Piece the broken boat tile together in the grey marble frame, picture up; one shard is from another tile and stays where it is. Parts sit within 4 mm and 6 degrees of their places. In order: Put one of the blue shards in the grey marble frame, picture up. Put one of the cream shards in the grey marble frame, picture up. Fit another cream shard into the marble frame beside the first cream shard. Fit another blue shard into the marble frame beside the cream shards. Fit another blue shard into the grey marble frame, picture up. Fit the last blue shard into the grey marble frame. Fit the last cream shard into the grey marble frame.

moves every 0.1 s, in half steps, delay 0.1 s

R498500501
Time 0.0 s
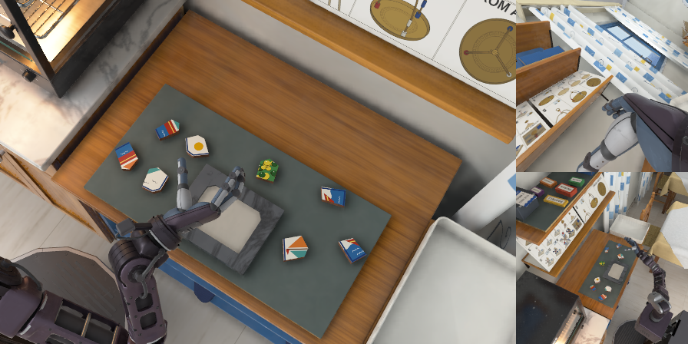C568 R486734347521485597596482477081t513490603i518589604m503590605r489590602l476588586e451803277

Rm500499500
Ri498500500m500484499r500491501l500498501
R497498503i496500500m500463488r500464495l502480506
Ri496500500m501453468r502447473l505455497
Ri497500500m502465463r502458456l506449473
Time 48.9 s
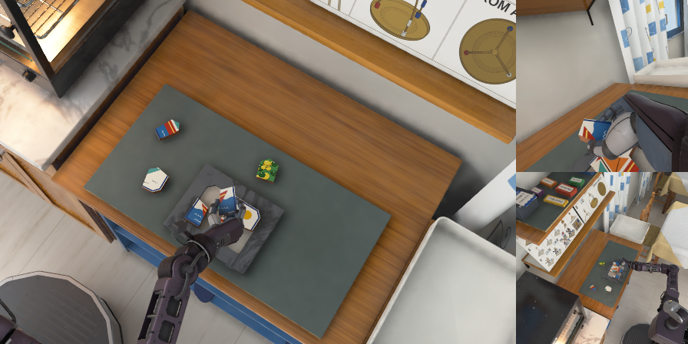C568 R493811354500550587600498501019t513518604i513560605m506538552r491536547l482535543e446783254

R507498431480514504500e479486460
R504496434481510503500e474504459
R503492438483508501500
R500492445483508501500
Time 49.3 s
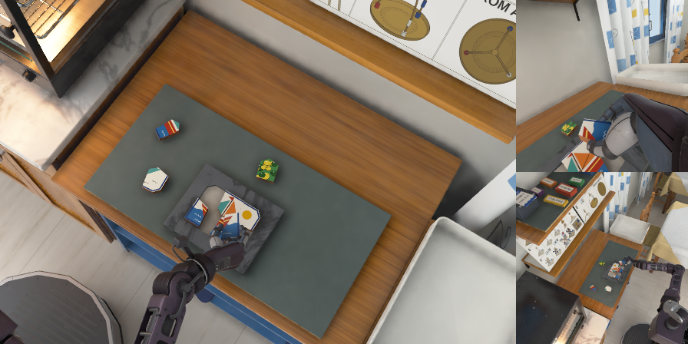C568 R494811341505560579600500493019t513518604i513560605m506538552r491536547l482535543e442782246

R498492452483506501500
R497494466488504502500
hold
hold
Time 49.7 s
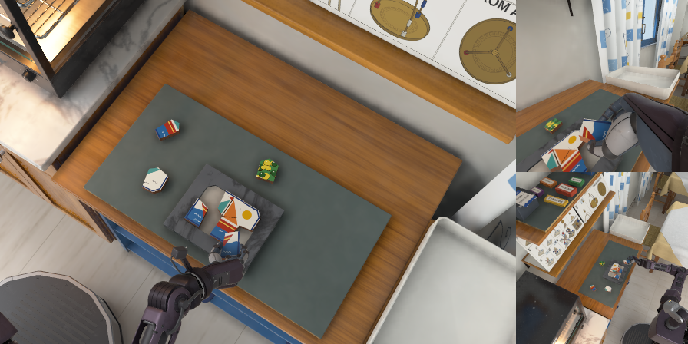C568 R494811333507567574600500490019t513518604i513560605m506538552r491536547l482535543e438784242

hold
Rt502516496i501486497
hold
R500498503
hold
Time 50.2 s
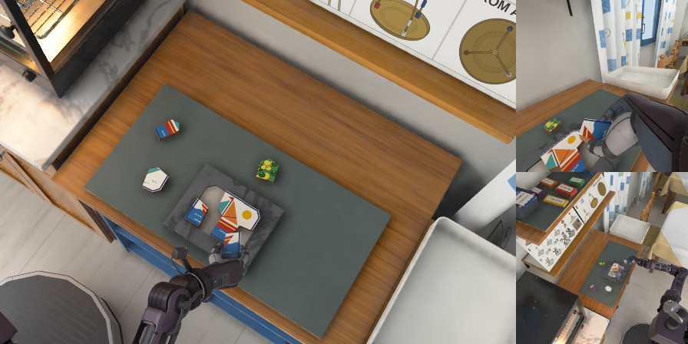C568 R494811333507567574600500490018t514518604i513561605m506538552r491536547l482535543e438784242

hold
hold
hold
Re495520504
Re491542508
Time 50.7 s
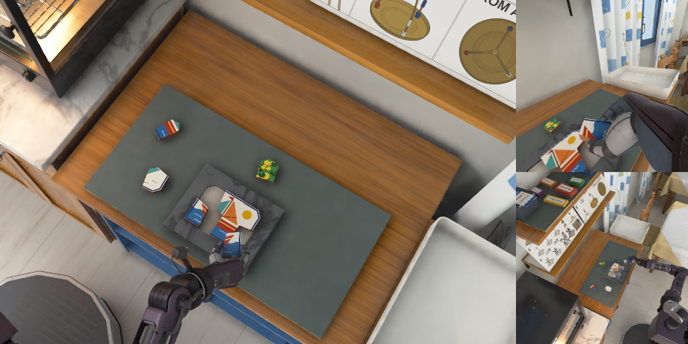C568 R494810333507567574600500490018t514518604i513561605m506538552r491536547l482535543e438785242

R498500501499500498500e486560512
Re484568519
Re482570523
Re480572530
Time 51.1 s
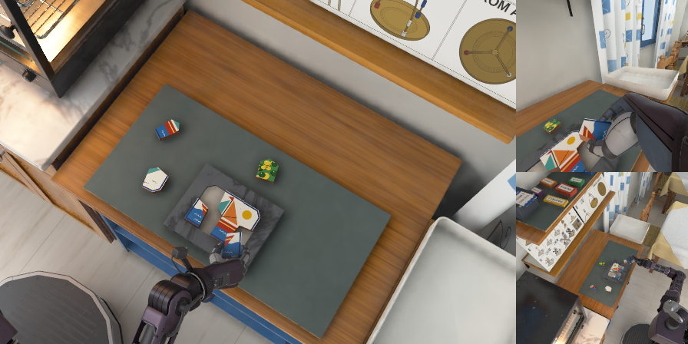C568 R495810333508567574599500490018t514518604i513561605m506538552r491536547l482535543e435797246

Re481572537
Rt501514497i502484496e479570544
Re480570551
Re478566558
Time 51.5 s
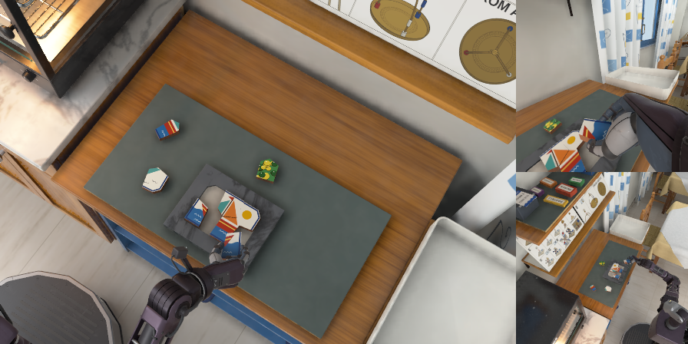C568 R494810333507567574600500490018t514518604i513561605m506538552r491536547l482535543e431811254

Re479564565
R500502506500506500500e482548557
R503510510500514500500e488534544
R508530519499530498500e486530543
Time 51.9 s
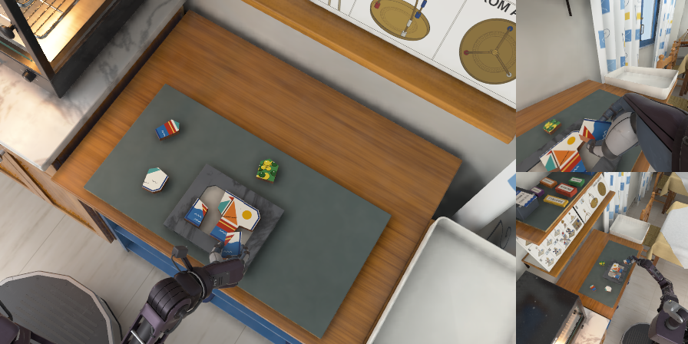C568 R495811334510567574599500486018t514518604i513561605m506538552r491536547l482535543e428821265

R514552530497546497500t500515496
R515568537497556497500
R515576540497556497500
R513570534497546497500
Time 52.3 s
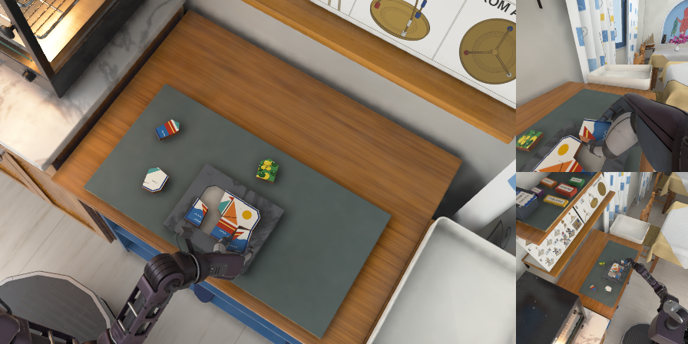C568 R499824340535568565589498454018t513518604i513561605m506538552r491536547l482535543e423830280

R508554522499530498500
R502532512500516497500
hold
hold
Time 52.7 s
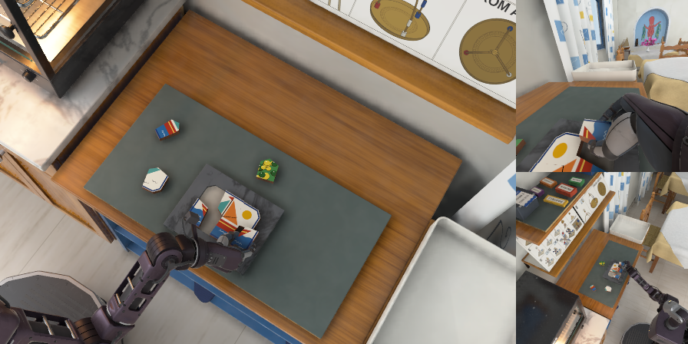C568 R501832343545567559581497442018t513518604i513561605m506538552r491536547l482535543e419833287

R499498498
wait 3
R497498497
hold
hold
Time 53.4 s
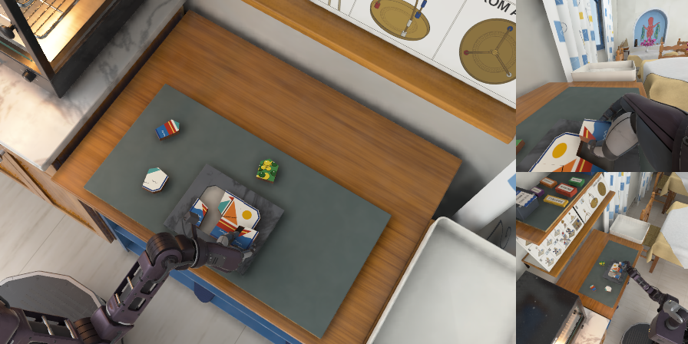C568 R501832343545567559581497442018t513518604i513561605m506538552r491536547l482535543e418833287

hold
R498510501501502502500
R498518501503504503500
R498520501503504503500
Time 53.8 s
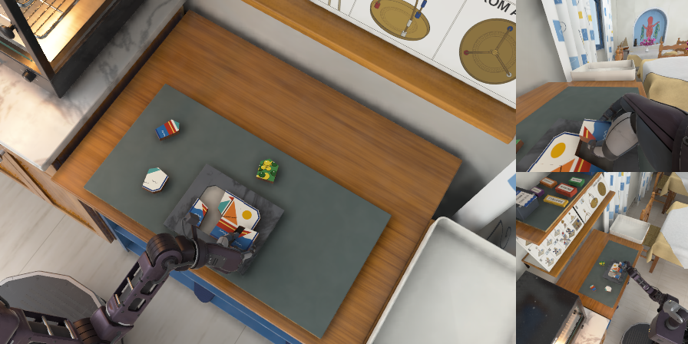C568 R501833343545567559581498441018t513518604i513561605m506538552r491536547l482535543e418834287

R497514500t501511498i502488498
R497510500t500504499i500496499
Rt500499500i500501500
Rt500497500i500503500
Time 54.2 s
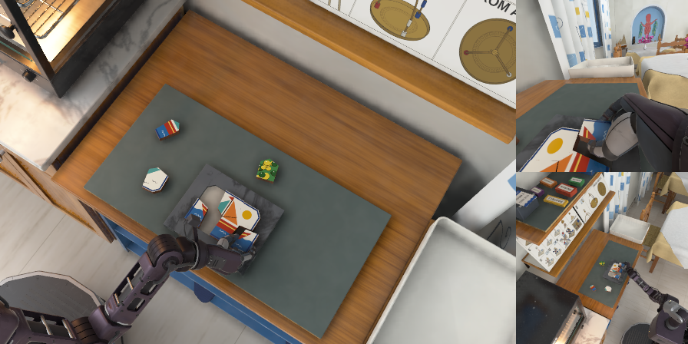C568 R501836343545567559580499440020t512517604i512562605m506538552r491536547l482535543e417834287

R498500501t500495500i500504500
hold
Rm500499503r500500501l500500501
Ri500501500m500500505r501497503l501498503
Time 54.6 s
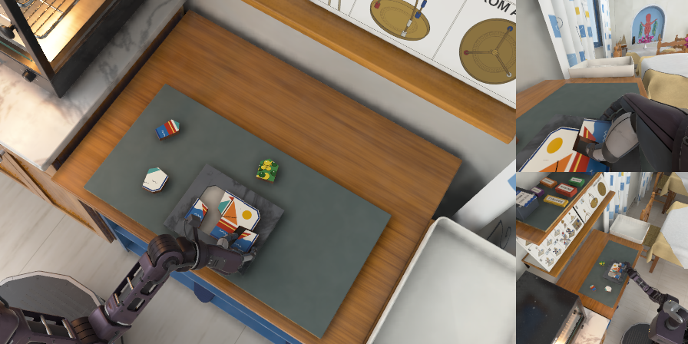C568 R501836343545567559580499440026t512513604i512566605m506537553r491536547l482535543e417834288

R497496500506500508500t500499500i500502500m500500506r500499505l500498504
R500494497517498520500m500500505r500499503l500499502e516490497
R502492496522498529500m500500504r500500502l500500501
R502494496523498530500m500500503r500500502l501500501
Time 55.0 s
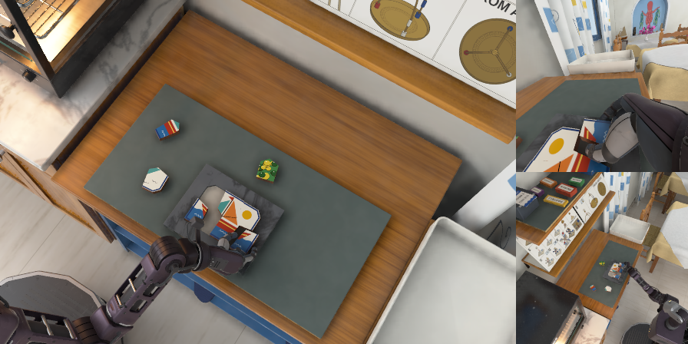C568 R501835342537566565580513441028t512512604i512567605m506537560r492534552l482533546e419833287

R497494500518498524500m500500502
R491496505r500500502l500500501
R486498509r500500502l500500501
R485498510l500500501
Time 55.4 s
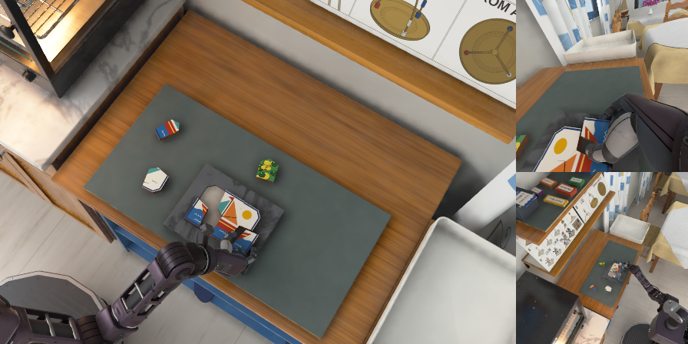C568 R499835343529564571578526443028t512512604i512568605m506537562r492534554l482533548e420832289

R485498510500500500500m500500501l500500501
R485498510r500500501l500500501
R488500510l500500501
R491500508l501500501
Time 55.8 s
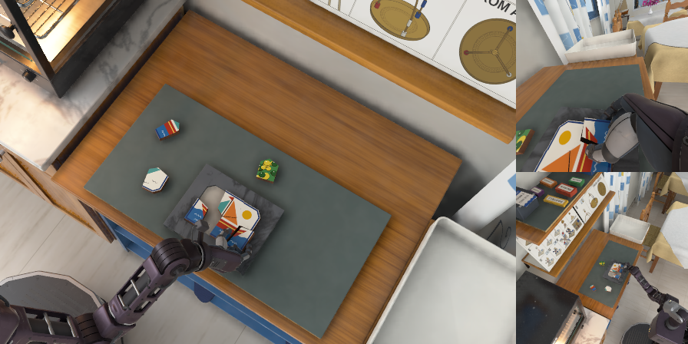C568 R497834345529565571578526443028t512512604i512568605m505537563r492534555l482533549e419833290

hold
R496498501
hold
hold
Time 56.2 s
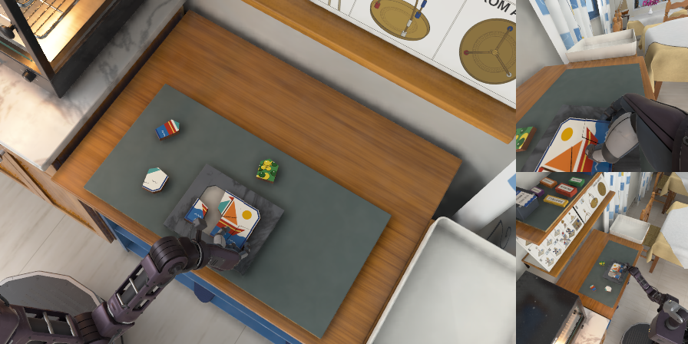C568 R496835345529565571578526443028t512512604i512568605m505537563r492534556l482533550e418833290

hold
R503484500502500499500e541472450
R504474499e576440407
R502466496e591416397
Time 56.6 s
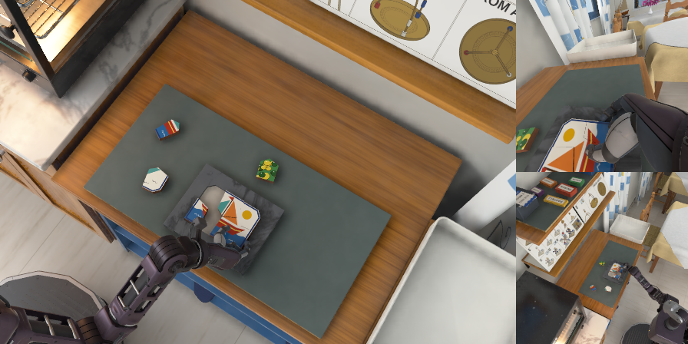C568 R497832346530564571578526443028t512512604i512568605m505537563r492534556l482533550e425828282

R497462497498500501500e582408418
R496464498e563422444
R497474500e538446468
Re517474486
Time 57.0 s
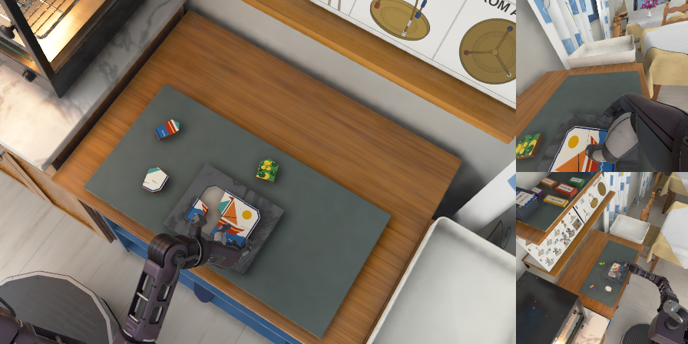C568 R497826345530565570578526443028t512512604i512568605m505537563r492534556l482533550e438814270

R498494501
hold
hold
B501497500
B505488500
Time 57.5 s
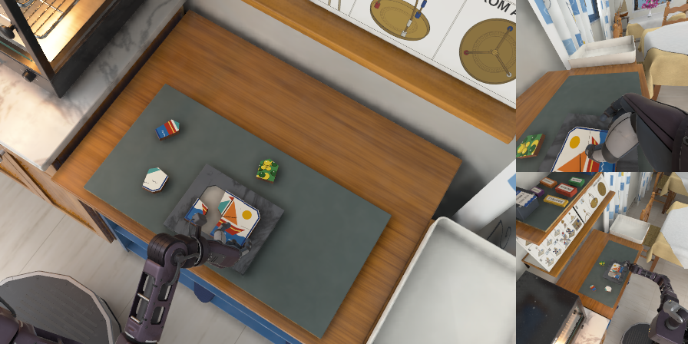C568 R497825345530564570578526443028t512512604i512568605m505537563r492534556l482533550e439813269

B511476500
B516465500
B520456499
B523449499
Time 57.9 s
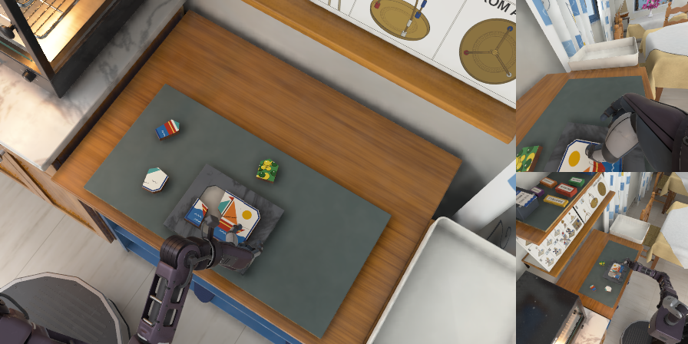C568 R509825343530564570578526443028t512512604i512568605m505537563r492534556l482533550e453813267

B524446499
B524447500
B522451499
B519458499
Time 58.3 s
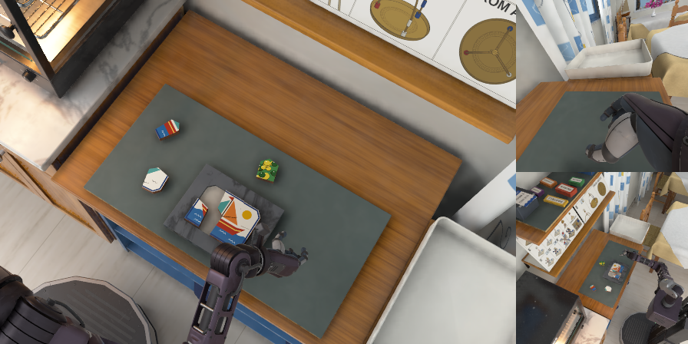C568 R534826340530564570578526443028t512512604i512568605m505537563r492534556l482533550e477813264

B514467500
B509479500
hold
hold
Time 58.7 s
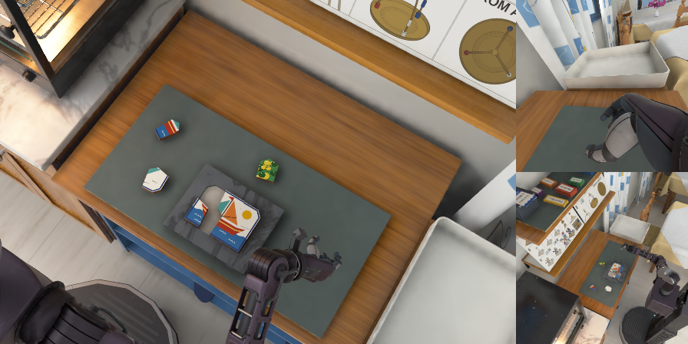C568 R548826338530565570578526443028t512512604i512568605m505537563r492534556l482533550e488813262

hold
hold
hold
hold
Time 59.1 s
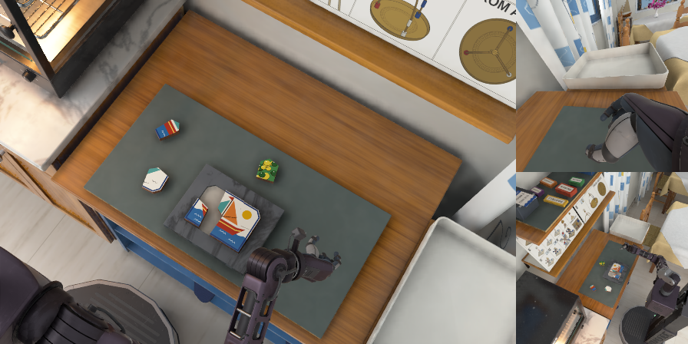C568 R546825338530564570578526443028t512512604i512568605m505537563r492534556l482533550e487813262

hold
hold
R486496509499494498500t500494500i500506500e505492496
R474494522497488500500t500485500i500514500e510482494
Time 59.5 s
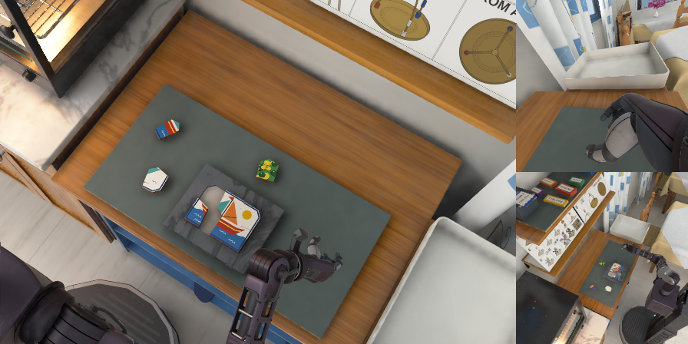C568 R547825338530565570578526443028t512512604i512568605m505537563r492534556l482533550e488812262

R454492539494478500500e524464491
R437492553493470498500e532452494
R425494563492462496500e534448500
R417496570492458496500e532452513
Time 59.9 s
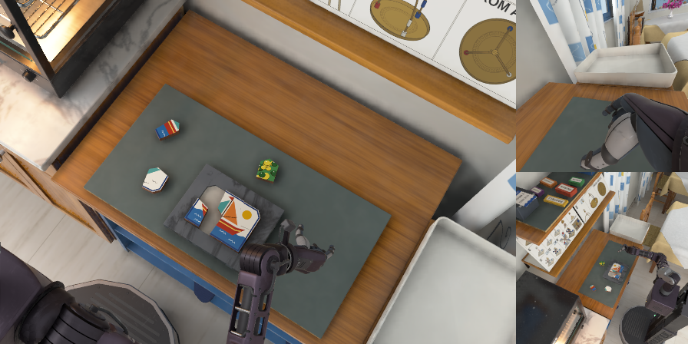C568 R537824346519567572586523455049t512497604i512581605m505537563r492534556l482533550e493804261

R413498571491458495500e528462526
R413500571491458495500e518484537
R413500573491458495500e513496544
R413500573492456496500e507508552
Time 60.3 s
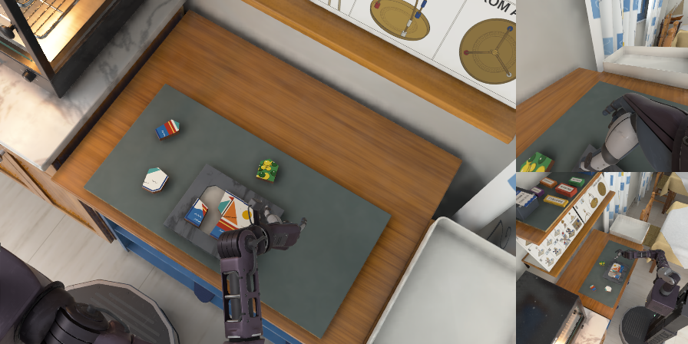C568 R518824361499572569597517483050t512497604i512582605m505537563r492534556l482533550e497800268

R413500573492456494500e501516557
R413502573494458492500e501512560
R413502573494458492500e500504562
R413502573494458492500e497508565
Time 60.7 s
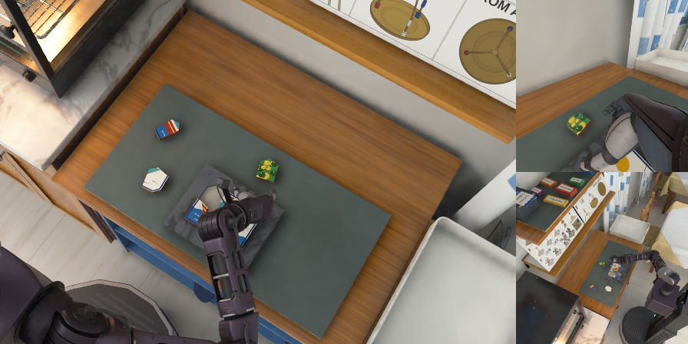C568 R502825374485575564599513508050t512497604i512582605m505537563r492534556l482533550e497803280

R414504572494460492500e490514569
R413506573495460491500e485516573
R413506573497460490500
R411506572498458491500
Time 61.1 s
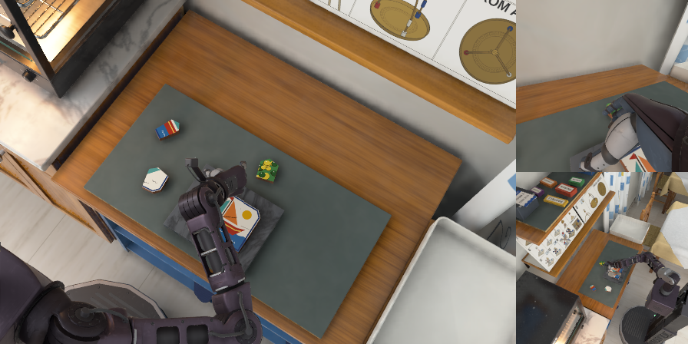C568 R485826388473579555594508534050t512497604i512582605m505537563r492534556l482533550e495806295

R411508572498458491500
R411510572498460491500
R419512568499464490500e474500569
R425514563499466490500
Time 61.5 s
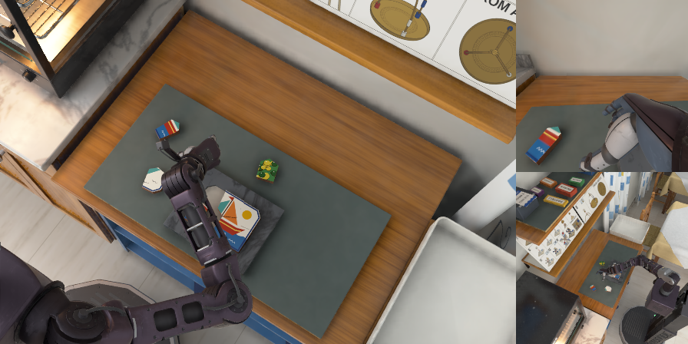C568 R468828403464582545581503559050t512497604i512582605m505537563r492534556l482533550e489807309

R442516546499474493500
R462516529500482497500
R482510513502492499500
R493504504
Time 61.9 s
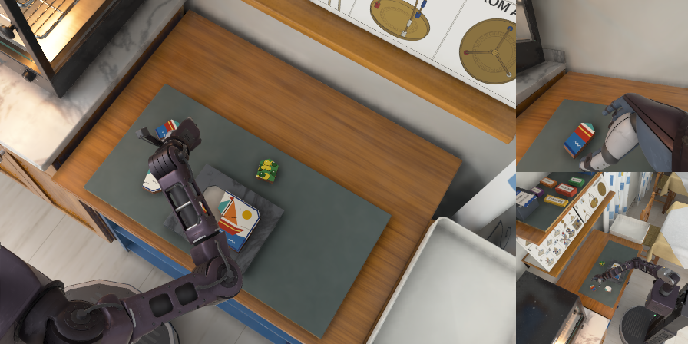C568 R458831411461584538570500571050t512497604i512582605m505537563r492534556l482533550e486808316

hold
hold
R491506508
R482516515
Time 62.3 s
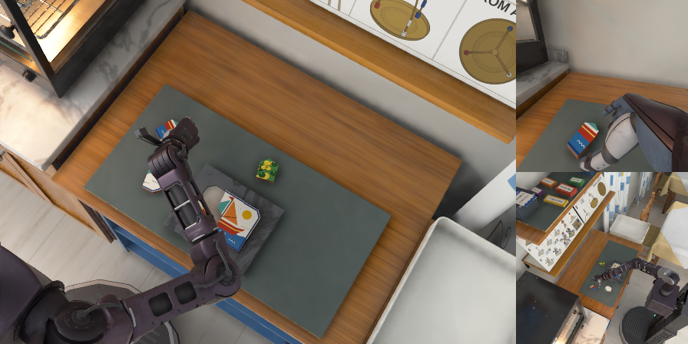C568 R457832412461584538570500571050t512497604i512582605m505537563r492534556l482533550e485808316

R476526521
R477532519t500502501i500498500
R483532514t500507501i500495501m500500499r500500499
R491528508t500506500i500496500r500500499
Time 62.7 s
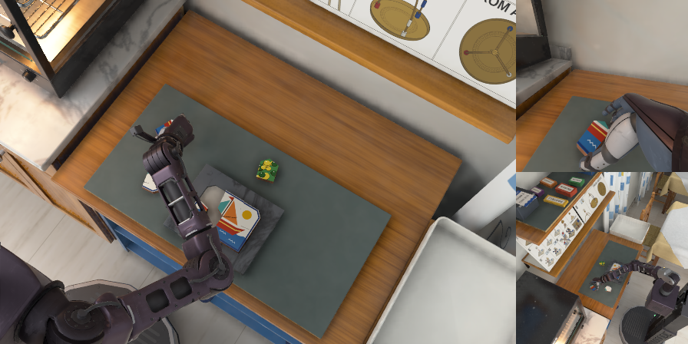C568 R453838415461584538570500571047t512499605i512579606m505537563r492534555l482533550e481811320

R494518502t500503500i500499500r500499500
R496510501t500504500i500495500r500500499
Ri500497500m500500501r500500501
hold
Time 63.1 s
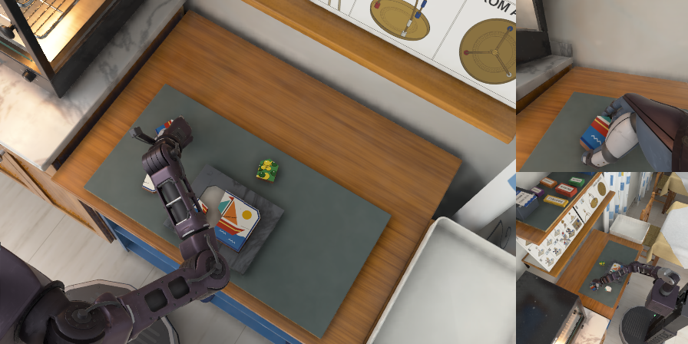C568 R453841416461584538570500571039t512504605i513574606m506537562r492534555l482533550e480812320

Rt500503500i500498500
hold
Rt500499500i500501500
Rt500504500i500495500m500500499r500500499
Rt501510500i501489500m500500497r500500497l500500498
R499490498t501514499i501486499
R500470497m500500497
R509452479499494498500t501515499i501486499m500500497r500500498l501500498
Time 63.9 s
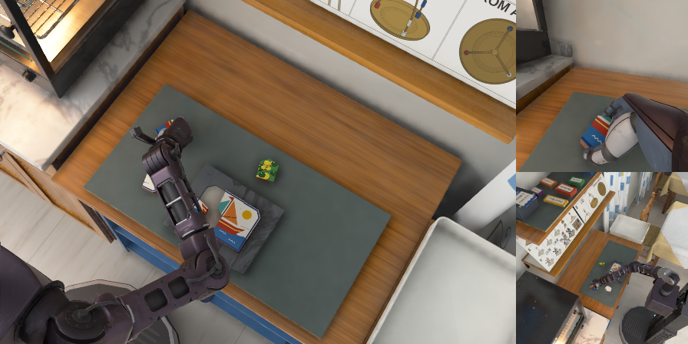C568 R453840416461584538570500571035t513507605i513572606m506537560r492533553l482533548e480811320

R523442447499486498500t501516499i501485499r500500498e553466458
R540448414500478500500m500500497r500500498l501500498e572458421
R552462391500472500500r500500498l500500498
R556474383500468500500
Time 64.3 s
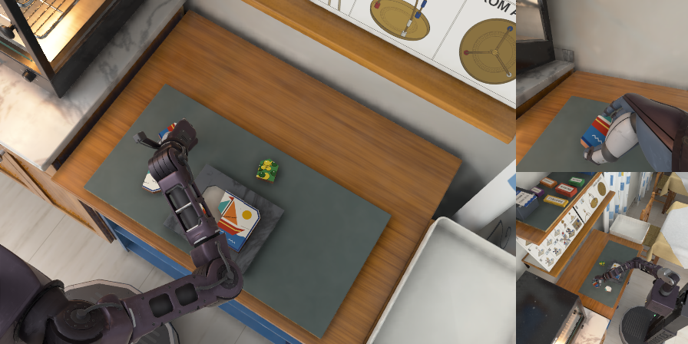C568 R459830404458584534563500578034t513508605i513572606m506537556r492533551l483533546e492804306

R557482379500466500500m500500498r500500498l500500498
R557490379498466501500
R557496379498468501500
R557502381498468501500m500501498r500501499l500501499
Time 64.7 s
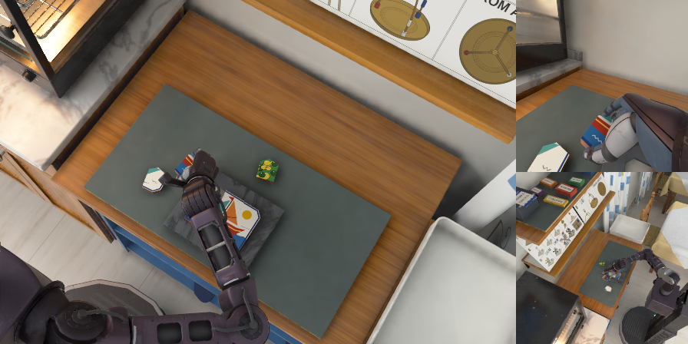C568 R470827380451584524544500590034t513508605i513572606m506537554r492533549l482533544e502793280

R552510388500470500500
R545516407500476500500
R531520437501484502500
R516518466500490500500r499501499l500501499
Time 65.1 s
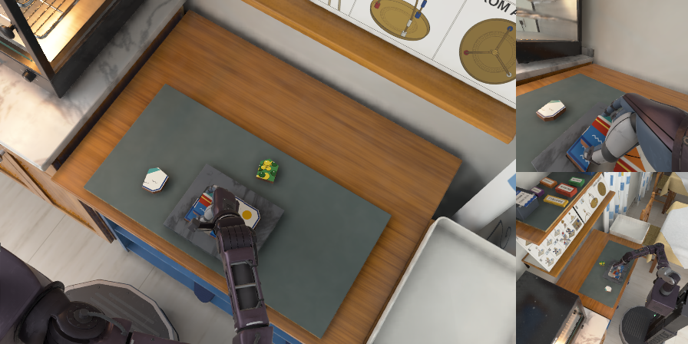C568 R480829359448584515527500596035t512508605i513572606m506538553r492534548l482534543e502783263

R507510486
R500504497
R498500501498500501500
Rr500501499
